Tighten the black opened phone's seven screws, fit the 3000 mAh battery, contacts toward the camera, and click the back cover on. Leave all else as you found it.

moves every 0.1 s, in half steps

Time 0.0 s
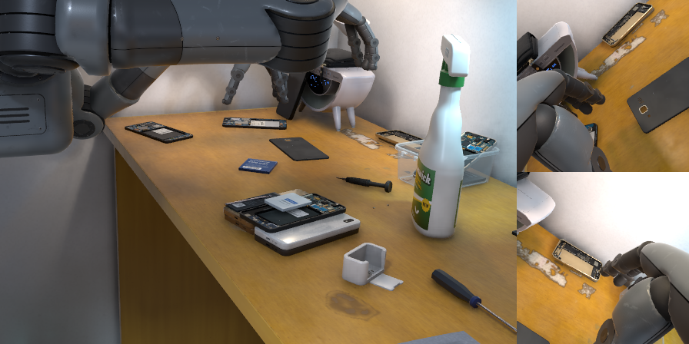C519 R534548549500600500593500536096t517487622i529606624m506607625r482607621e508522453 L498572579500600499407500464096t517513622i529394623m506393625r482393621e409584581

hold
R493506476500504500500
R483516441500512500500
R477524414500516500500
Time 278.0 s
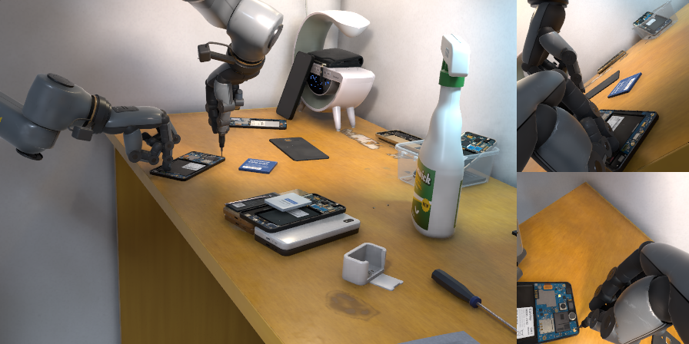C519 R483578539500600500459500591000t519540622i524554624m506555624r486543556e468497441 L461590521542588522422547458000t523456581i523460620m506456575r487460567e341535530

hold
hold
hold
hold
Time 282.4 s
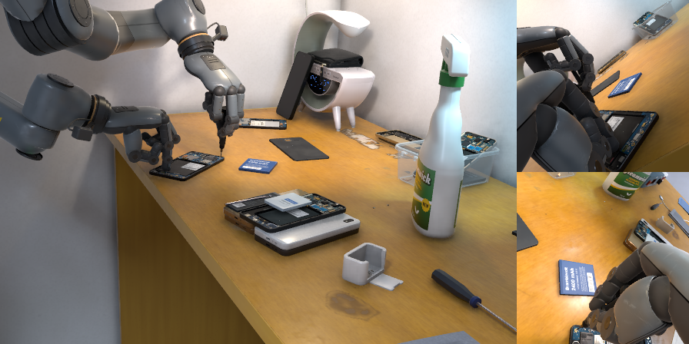C519 R484578537500600501558501418000t519540622i524554624m506555624r486543556e429524475 L461590521542588522423548458000t523456581i523461620m506456575r487460567e341535530

R492510500498604501500e523434586
R496508499498564501500e519456548
Re506482516
hold
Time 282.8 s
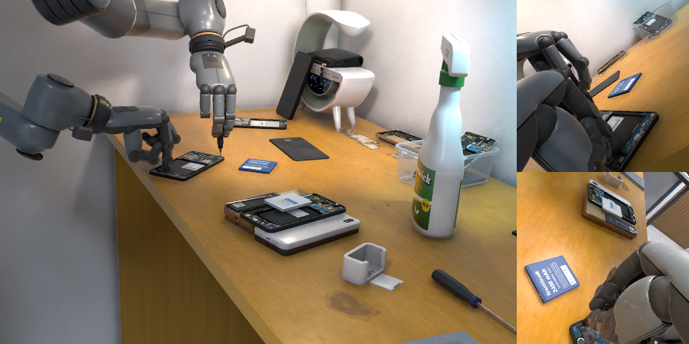C519 R483578537500600500523500403000t519540622i524554624m506555624r486543556e433515486 L461590521542588522422547458000t523456581i523461620m506456575r487460567e341536530

Li500503498
hold
hold
hold
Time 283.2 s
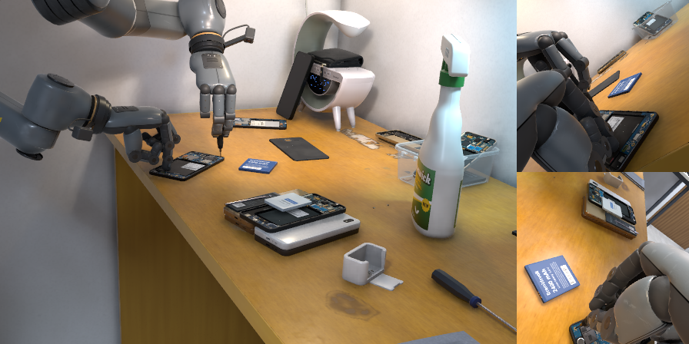C519 R483578537500600500523500403000t519540622i524554624m506555624r486543556e433515486 L461590521542588522422547458000t523456581i523461620m506456575r487460567e341535530

Li500504498
hold
R500506500
R500496500 Li500505498
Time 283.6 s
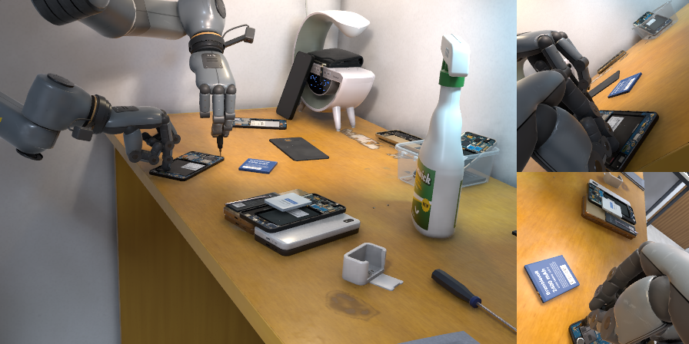C519 R483578537500600500523500403000t519540622i524554624m506555624r486543556e433515486 L461590521542588522422547458000t523456581i523461620m506456575r487460567e341535530

R502488500500496500500
R504488501500474500500t499517493i499490496m500488493
R504494501500448500500t498513495i499493497m500489495 Li500504498
R506498501500420500500 Li500504498
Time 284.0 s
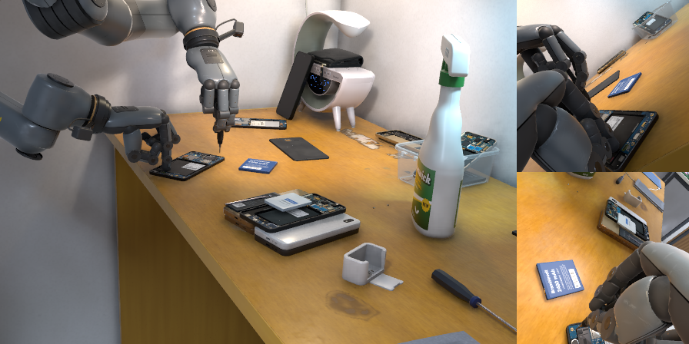C519 R483576537500600500548500412000t519539622i524554624m506555624r486543556e433519481 L461590521542588522422547458000t523457581i523461620m506456575r487460567e341535530

R508500502500398500500t499517494i499491497m500488494 Li500504498
R505500503500388500500t500520492i499490496m500486492e531532386 Li500503498
R505500503500386500500t501522490i499489495
R505500505500384500500 Li500502499
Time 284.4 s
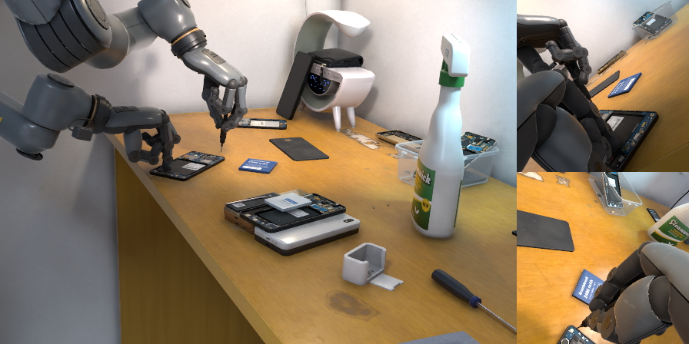C519 R484575537500600499597500475000t519539622i524553624m506555624r486543556e439525459 L461590522542588522422547458000t523456581i523461620m506456575r487460567e341535530

R505500505500384500500m500485492e549484388 Li500502499
R505500505502386500500
R505500505502386500500e557454409
R503500505502386500500 Li500502499
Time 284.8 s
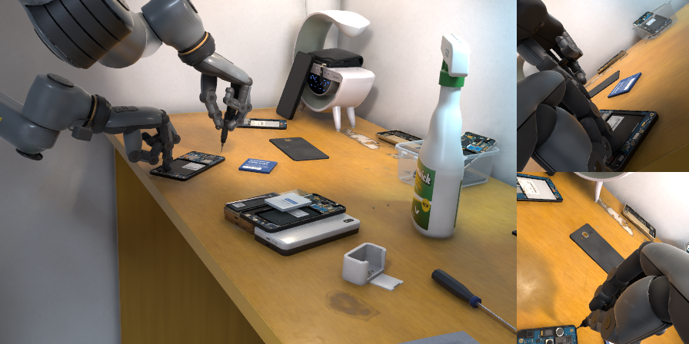C519 R484575538501600499588500548000t519539622i524553624m506555624r486543556e449520437 L461590521542588522422547458000t523456581i523460620m506456575r487460567e341535530

R503500505501388502500
R503498505501392502500
R503498505502398500500e571404496
R503498503502410500500
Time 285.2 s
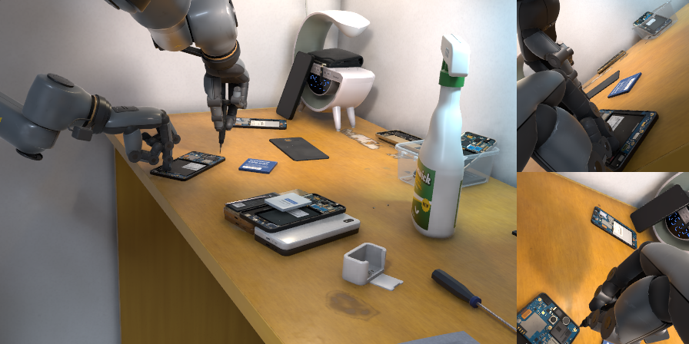C519 R483576538501600499518501598000t519539622i524553624m506555624r486543556e463503431 L461590521542588522422547458000t523456581i523460620m506456575r487460567e341535530

R508498500501422502500
R508498502500428502500e533444543
R505496503500426502500e517476549 Li500502499
R501498504500422502500
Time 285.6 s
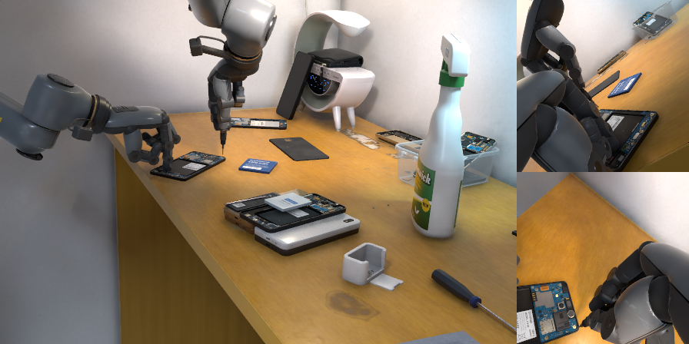C519 R484576538501600499463501593000t519539622i524553624m506555624r486543556e470492438 L461590521542588522422547458000t523456581i523460620m506456575r487460567e341535530

R499498504501420502500
R500498502500410502500
R500498500500396500500
R500500502500388500500 Li500502499
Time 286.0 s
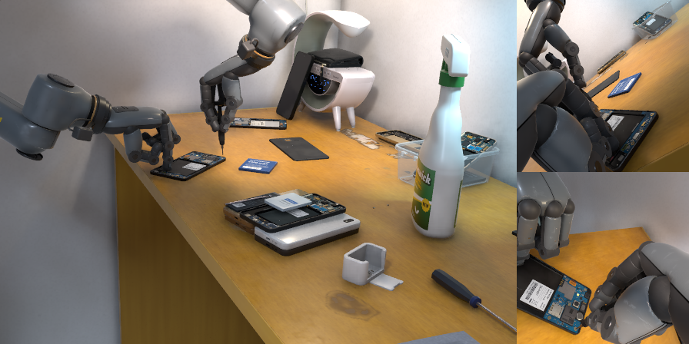C519 R483576537501600501412500547000t519539622i524553624m506555624r486543556e469494455 L461590521542588522422547458000t523456581i523460621m506456575r487460567e341536530

R500500502498388500500 L499514504
R500498502498422501500
R502496500498468501500
Rt501520491i499490496m500486492
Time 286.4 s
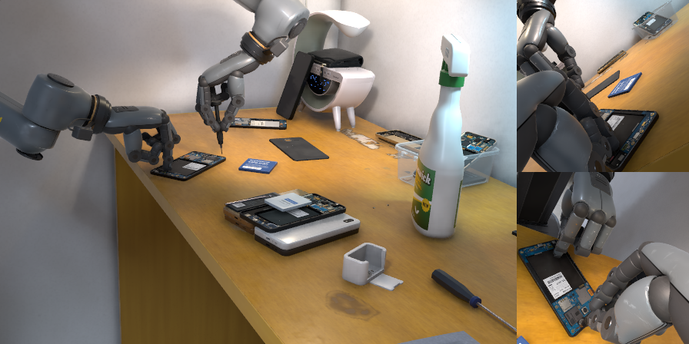C519 R483576537500600501400500504000t519539622i524553624m506555624r486543556e463493474 L461590522542588522422547458000t523456581i523460621m506456575r487460567e341536530

R504500499498500500500t500514495i500494498m500489494
R501500502498500500500m500488494
hold
hold
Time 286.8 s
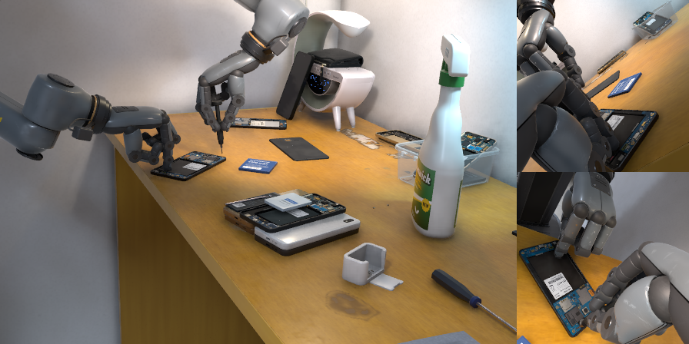C519 R483576537500600500400500503000t519539623i524554624m506555625r486543556e463493475 L461590522542588522422547458000t523456581i523459621m506456575r487460567e341536530

hold
hold
R502502500
hold
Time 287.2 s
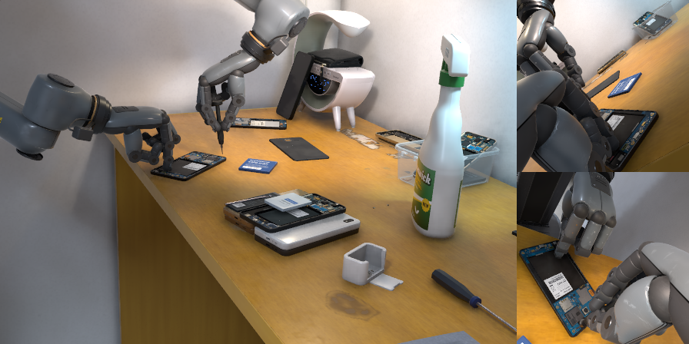C519 R483576537500600500400500504000t519539623i524554624m506555625r486543556e463493475 L461590521542588522422547458000t523456581i523459621m506456575r487460567e341536530

hold
hold
R502504500
R503508503
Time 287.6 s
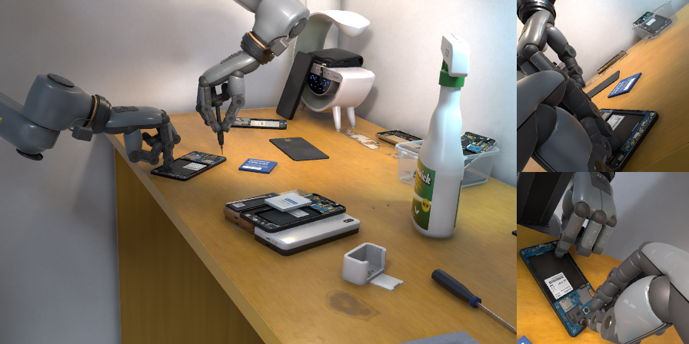C519 R483576537500600500400500504000t519539623i524554624m506555625r486543556e463493475 L461590521542588522422547458000t523456581i523459621m506456575r487460567e341536530

R501508504 Li500503498
R499508504
R500508502
R500508502
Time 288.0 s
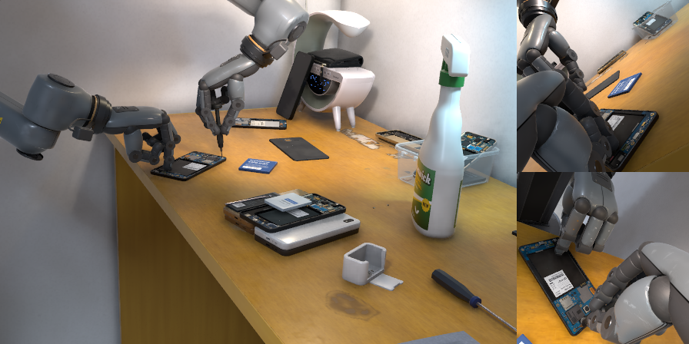C519 R483578538500600500400500504000t519539623i524554624m506555625r486543556e461494477 L461590522542588522422547458000t524456581i523459620m506456575r487460567e341536530

Li500504498
Rt501518493i499492497m500487493
Rt502519492 Li500505498
Rt502521491i499490496m500486492 Li500505497
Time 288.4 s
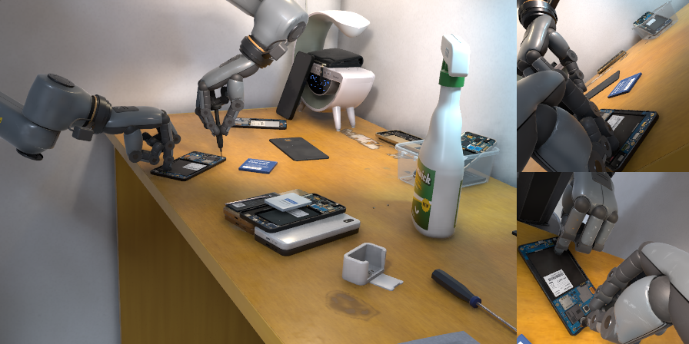C519 R483578538500600500400500504000t519539623i524554624m506555624r486543556e461494477 L461590522542588522423548458000t524456581i523460620m506456575r487460567e341535530

Rt502522490i499489495m500485491 Li500506497
hold
hold
hold
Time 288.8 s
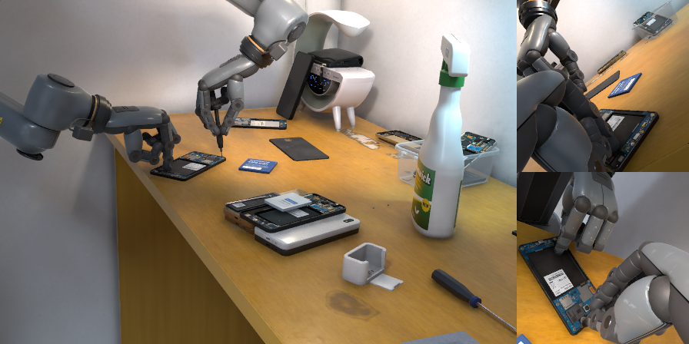C519 R483578538500600500400500504000t520539622i524554624m506555624r486543556e461494477 L461590522542588522423548458000t523456581i523460620m506456575r487460567e341535530

hold
hold
Rt501518493i499491497m500487493
Rt500515494i499493497m500488494
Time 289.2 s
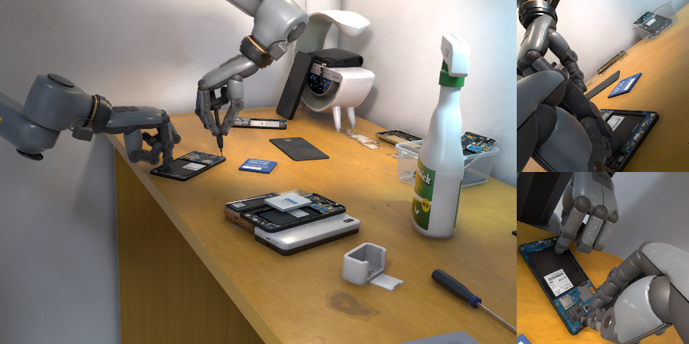C519 R483578538500600500400500504000t520539622i524554624m506555624r486543556e461494477 L461590522542588522423547458000t523456581i523460620m506456575r487460567e341535530

R502500500t501519492i499491496m500486492
R502496500t501522490i499489495e505492497
R502494500t500516494i499492497m500488494
Rt500514495i499493498m500489494 Li500504498
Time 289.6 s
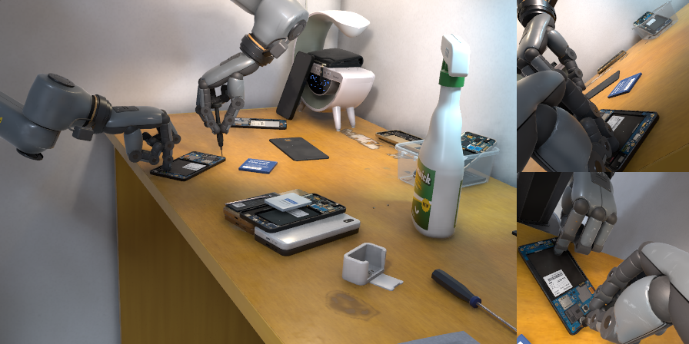C519 R483577538500600500400500504000t519539623i524554624m506555624r486543556e462493476 L461590522542588522422547458000t523456581i523461620m506456575r487460567e341535530

R502502499
R502506499
R502508500
hold
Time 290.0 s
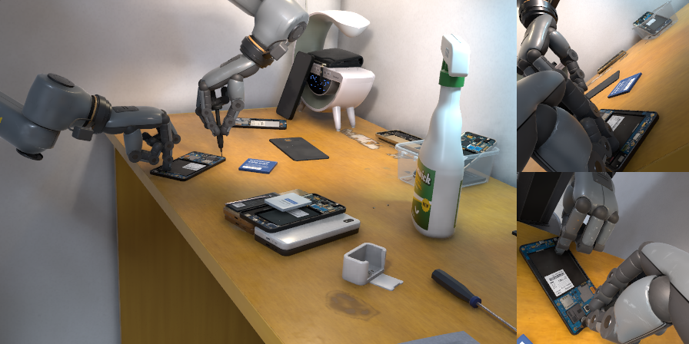C519 R483578538500600500400500504000t519539623i524554625m506555624r486543556e462493477 L461590521542588522422547458000t523456581i523460620m506456575r487460567e341535530

R502504500
Li500504498
Rt500516494i499493497
Rt501519492i499491496m500487493 Li500503498
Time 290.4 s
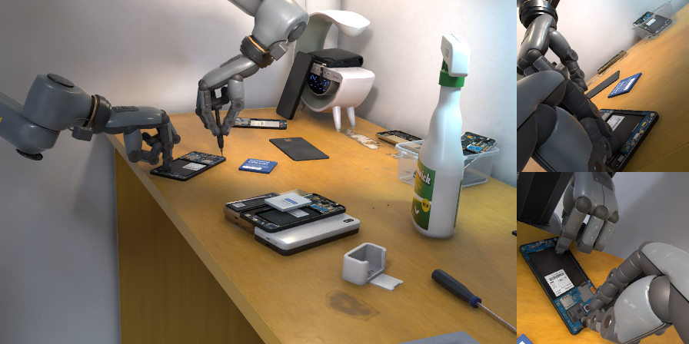C519 R483578538500600500400500504000t519539623i524554624m506555624r486543556e461493477 L461590521542588522422547458000t523456581i523460620m506456575r487460567e341535530

Rt501521490i499490495m500486492
Rt501523490
Rt500519492i499491496m500487493
Rt500515494i499493497m500488494
